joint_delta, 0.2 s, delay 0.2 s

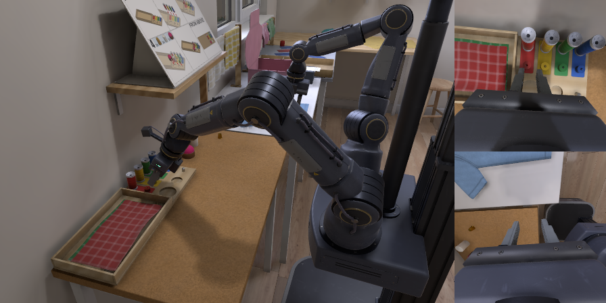R joints -31 -6 -38 115 -25 65 87, 343 -323 892, 9 0 -100, -99 -9 -9, 46. L joints 1 38 10 87 -55 36 -135, 640 201 821, 52 5 -85, 8 -100 -1, 25. Torso joints 362. Base. Camera 104 907 1405, 33 -80 -50, -93 -37 -1

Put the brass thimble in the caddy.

L431500503532484515557504 B500500500
